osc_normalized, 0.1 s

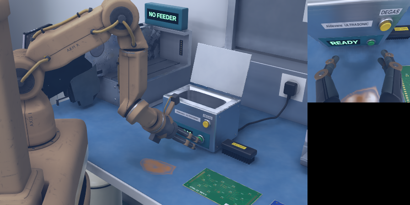R 222 -346 929, 54 -54 -64, -70 -71 0, 90, tips 0 -52 122, 10 55 125, -10 50 123. Camera -677 -239 1436, 91 -4 -41, -4 -100 0

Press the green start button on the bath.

[-0.017, 0.022, 0.059, 0.000, 0.000, 0.000, -0.70, 0.000, 0.000, 0.000, 0.000, 0.000, 0.000, 0.000, 0.000, 0.000]
